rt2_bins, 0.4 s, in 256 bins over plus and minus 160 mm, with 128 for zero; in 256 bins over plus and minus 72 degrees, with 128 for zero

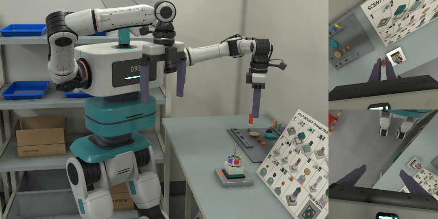R 431 -93 1166, 0 0 -100, 0 100 0, 128. L 450 351 1024, 0 1 -100, 64 -77 -1, 15. Base. Camera 1350 -830 1514, -74 60 -31, 62 78 1

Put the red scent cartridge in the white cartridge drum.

0 128 128 128 128 128 128 0 146 61 140 128 128 48 240 128 128 128
